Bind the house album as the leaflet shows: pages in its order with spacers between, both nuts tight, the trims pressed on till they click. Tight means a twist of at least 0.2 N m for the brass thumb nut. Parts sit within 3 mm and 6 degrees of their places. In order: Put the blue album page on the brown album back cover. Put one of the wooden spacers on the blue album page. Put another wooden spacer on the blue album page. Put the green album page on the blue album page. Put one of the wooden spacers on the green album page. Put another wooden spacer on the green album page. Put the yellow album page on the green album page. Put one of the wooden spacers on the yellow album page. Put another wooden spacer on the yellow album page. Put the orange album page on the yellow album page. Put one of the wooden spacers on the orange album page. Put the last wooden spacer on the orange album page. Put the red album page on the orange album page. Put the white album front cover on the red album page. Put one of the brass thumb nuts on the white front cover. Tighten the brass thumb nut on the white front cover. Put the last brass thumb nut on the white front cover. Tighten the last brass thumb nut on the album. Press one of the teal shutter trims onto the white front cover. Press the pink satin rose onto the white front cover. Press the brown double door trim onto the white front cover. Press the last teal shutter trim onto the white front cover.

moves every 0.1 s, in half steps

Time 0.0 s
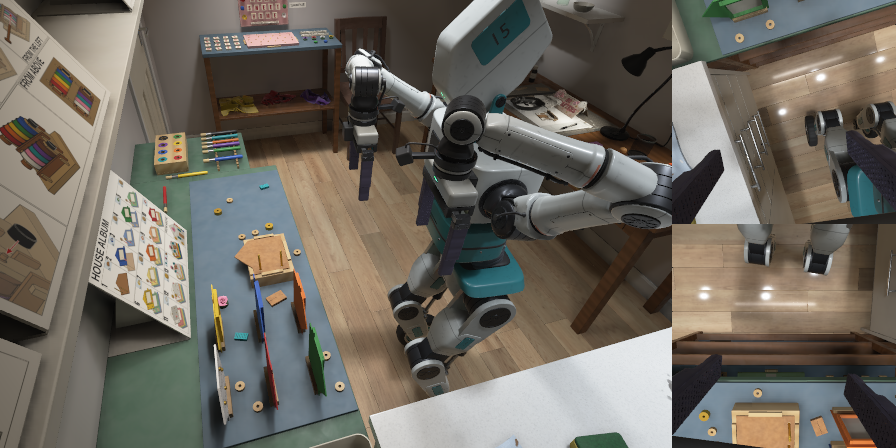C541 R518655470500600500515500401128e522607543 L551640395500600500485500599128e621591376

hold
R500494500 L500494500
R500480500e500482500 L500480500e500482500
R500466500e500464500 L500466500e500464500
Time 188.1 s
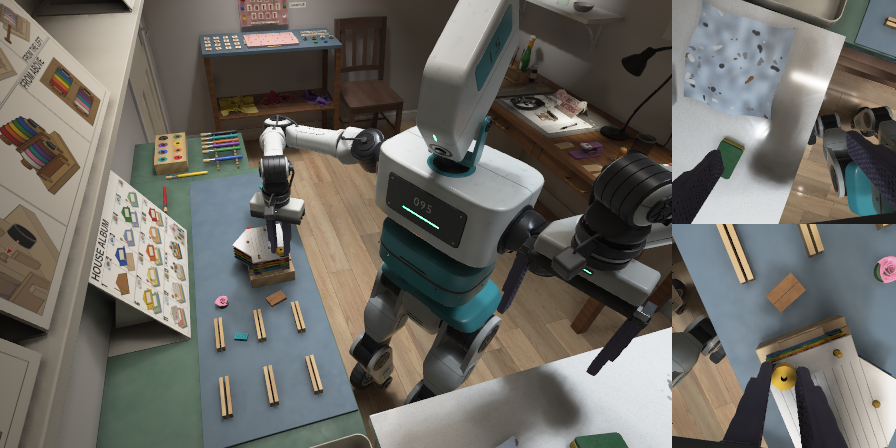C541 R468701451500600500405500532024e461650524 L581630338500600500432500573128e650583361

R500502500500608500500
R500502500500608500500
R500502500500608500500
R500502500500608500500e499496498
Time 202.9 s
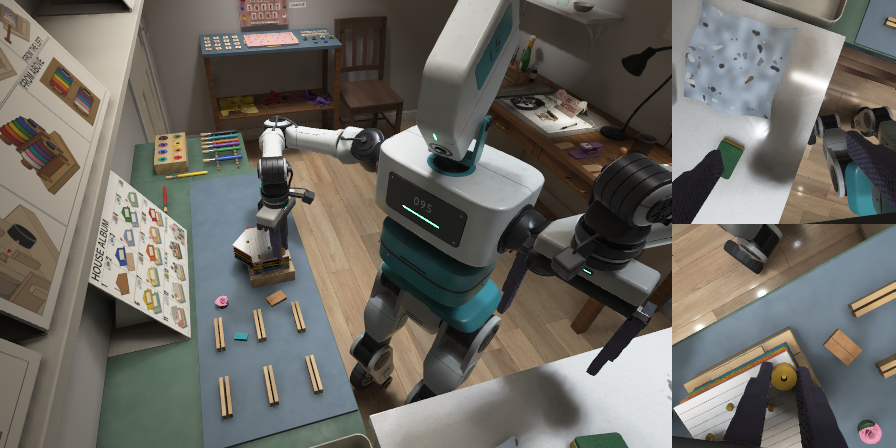C541 R467701451501600501457501410025e461651523 L581630338500600500432500573128e650583361

R500500500500606500500e501494502
R500500500500608500500
R500500500502608499500
R500500500502606499500
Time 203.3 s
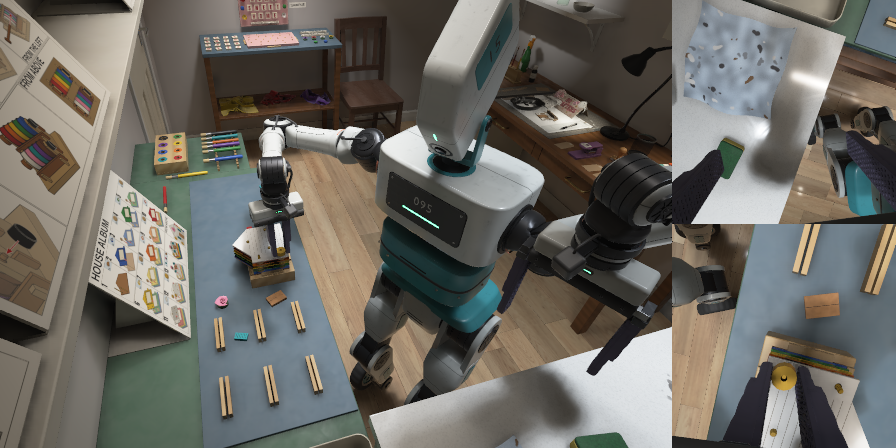C541 R467701451501600501405501470025e461650524 L581630338500600500432500573128e650583361

R500500500500606500500
R500500500500608500500
R498500501502608499500
R498500501502608499500
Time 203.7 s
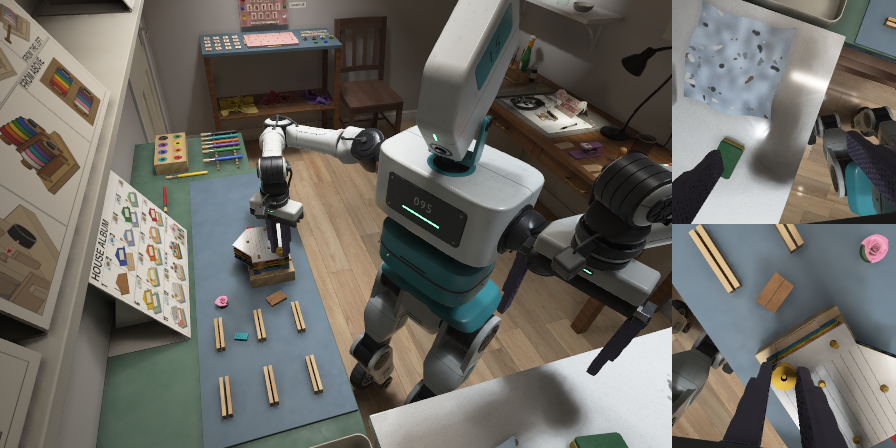C541 R467701451501600500413501549025e462650524 L581630338500600500432500573128e650583361

R500502500501608502500
R500502500501606502500
R498500501500606500500
R498500501502608499500e499490503
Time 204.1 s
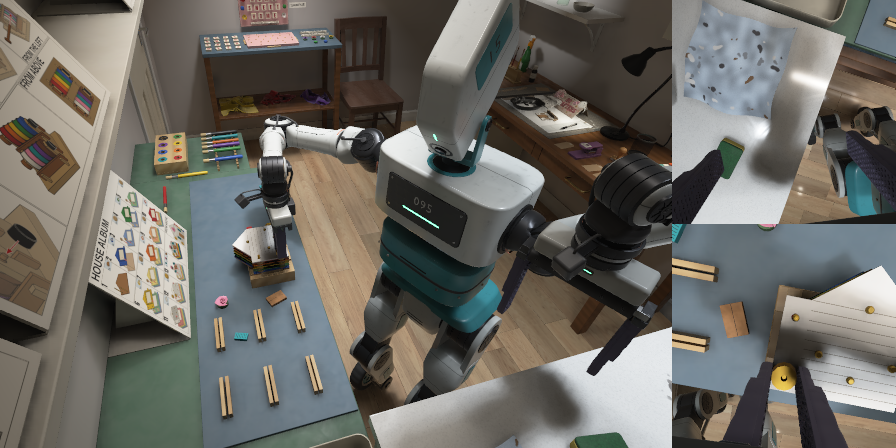C541 R467701451501600499477501597025e462650525 L581630338500600500432500573128e650583361

R498500501502608499500
R498500501500608500500
R498500501501608502500
R500500500503606501500
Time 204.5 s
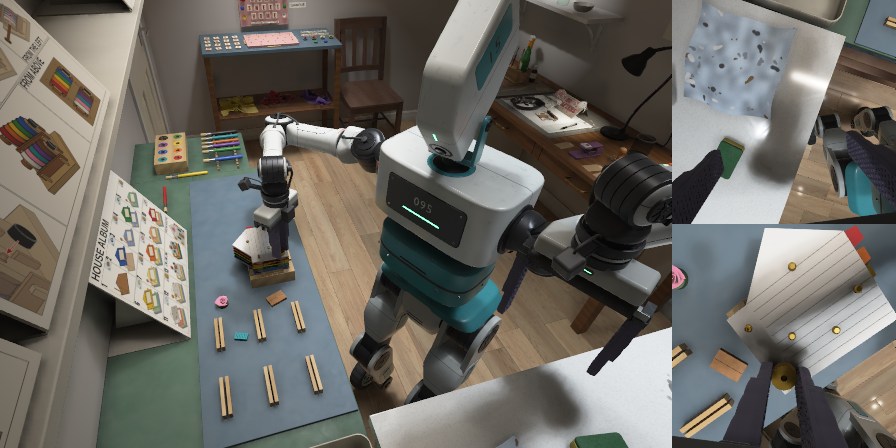C541 R467701451500600499556500583025e462649525 L581630338500600500432500573128e650583361

R500500500502606499500
R500500500500582500500
R501500502500540500500
hold
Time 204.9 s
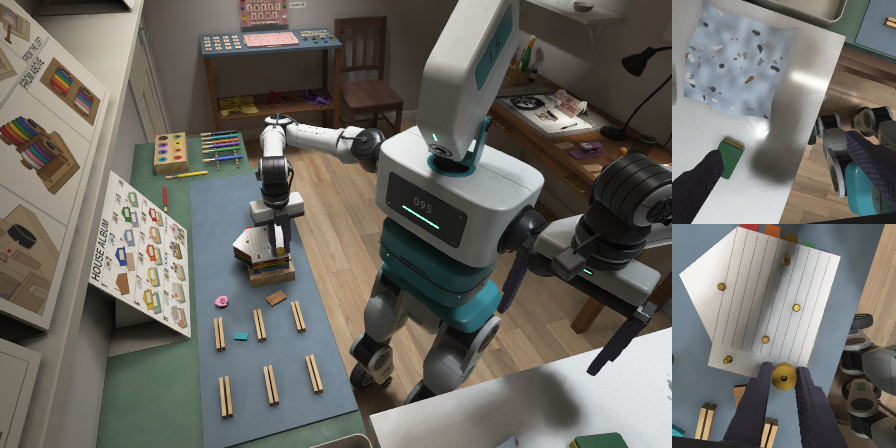C541 R467701451500600499592500538025e462649525 L581630338500600500432500573128e650583361

hold
R500500500502500499511
hold
hold
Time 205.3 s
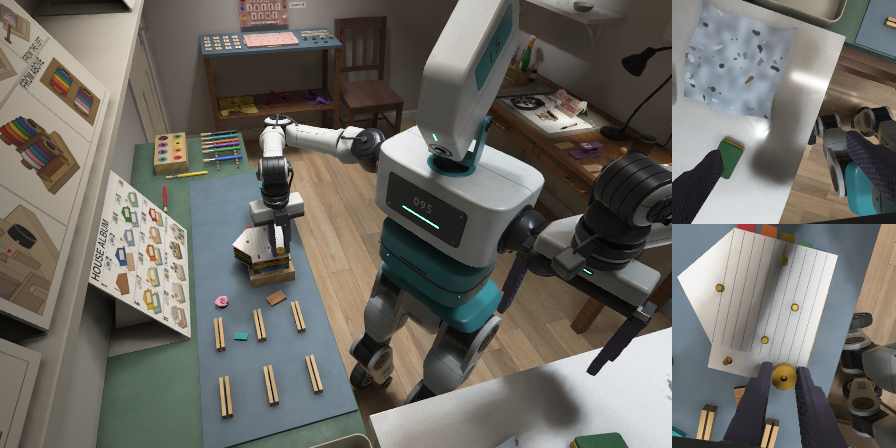C541 R467701451500600500593500538032e461649525 L581630338500600500432500573128e650583361

hold
R500500500500492500500
R500500500500454500500
R500500500499414498500
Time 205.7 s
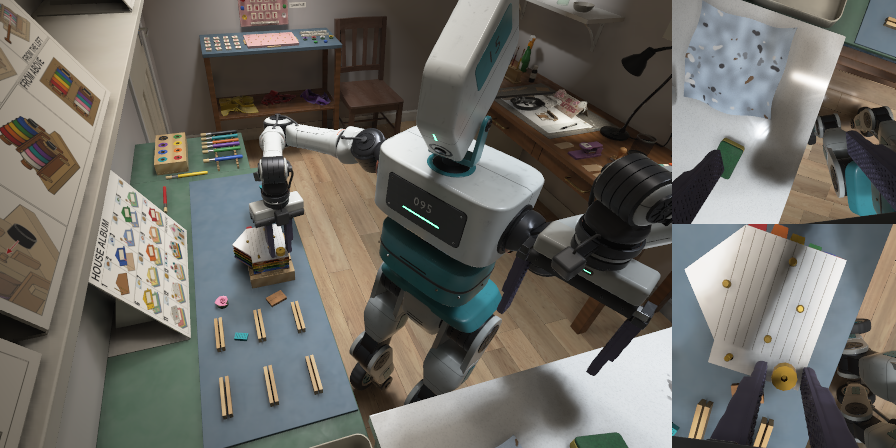C541 R467701451500600500586500552036e461649525 L581630338500600500432500573128e650583361

R500500500499396498500
R500500500500392500500
R500500500500392500500
R500500500500394500500
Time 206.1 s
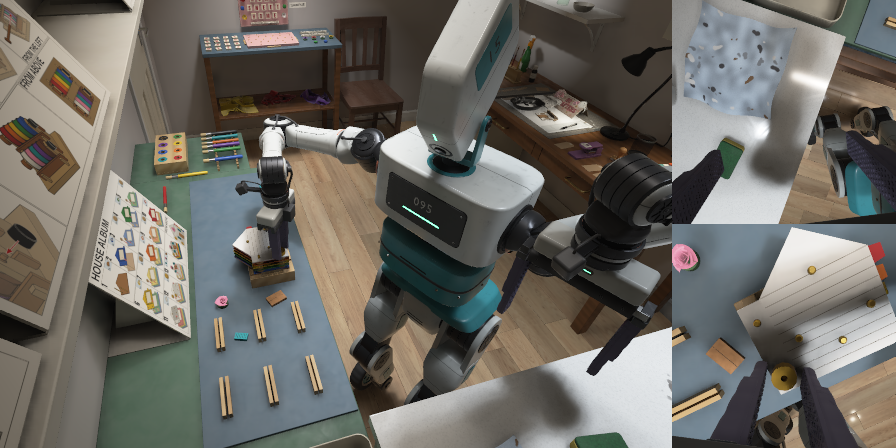C541 R467701451501600501521499598036e461650524 L581630338500600500432500573128e650583361

R500500500498394501500
R500500500498392501500
R500500500500392500500
R500500500500394500500
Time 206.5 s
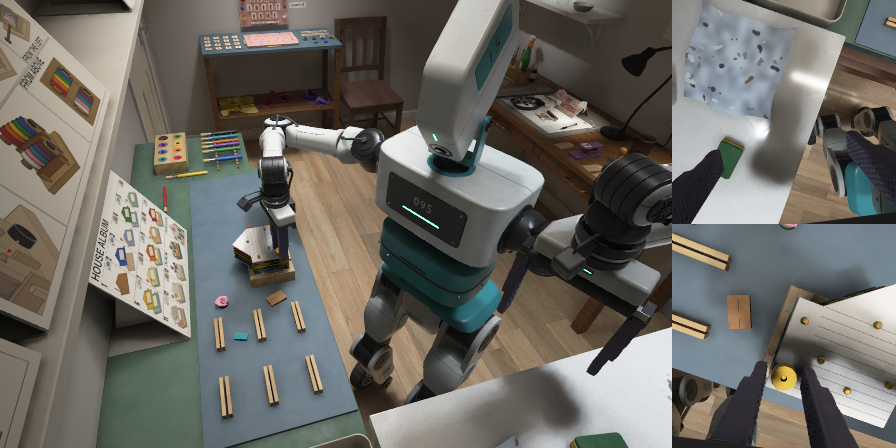C541 R467701451500600500443500582036e461650524 L581630338500600500432500573128e650583361

R500500500499394498500
R500500500499392498500
R500500500500392500500
R500500500500394500500
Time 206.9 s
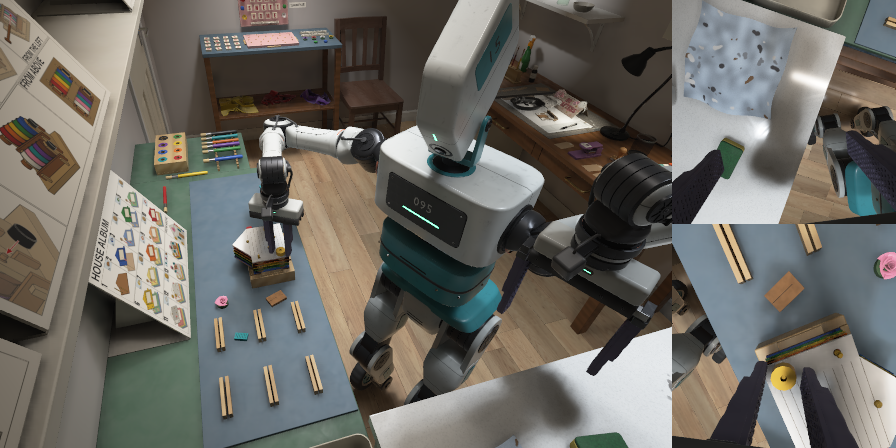C541 R467701451501600501401500514036e461650524 L581630338500600500432500573128e650583361

R500500500500394500500
R500500500499394498500e500494500
R500500500499394498500
R500500500498392501500
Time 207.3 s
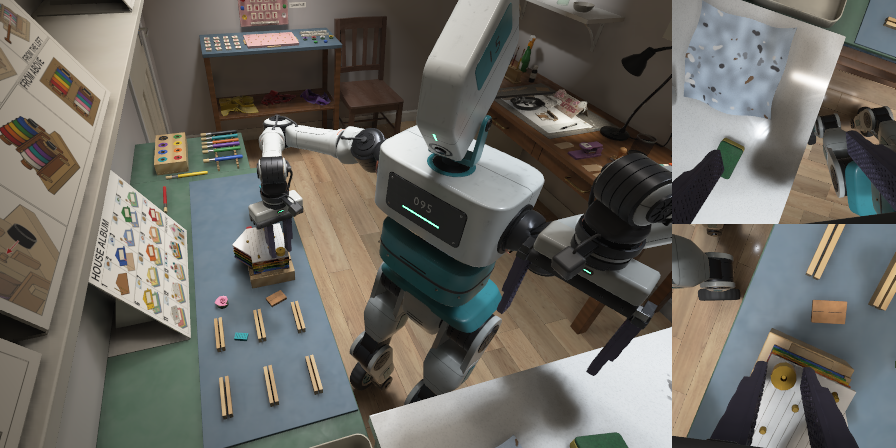C541 R467701451501600501422501437036e461650524 L581630338500600500432500573128e650583361

R500500500498392501500
R500500500500394500500
R500500500500394500500
R500500500500392500500
